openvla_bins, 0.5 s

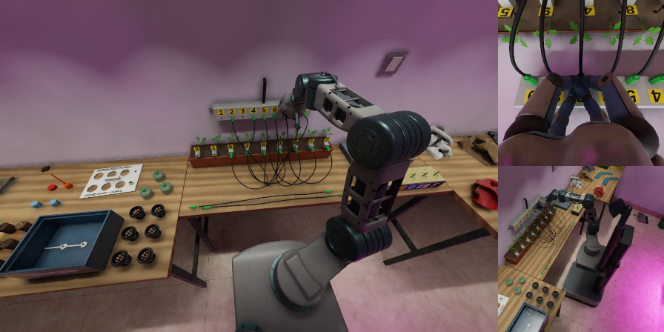R 173 -245 774, -5 1 100, -75 -66 -3, 0, tips 0 -13 159, 14 0 159, 0 -3 151, -11 0 158. Base. Head -8 50. Camera 724, 0 -65 -76

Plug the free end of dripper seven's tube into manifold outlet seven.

127 121 133 130 128 128 1 128 128 128 128 128 128 128 129 131 128 128 128 128 128 128 128 128
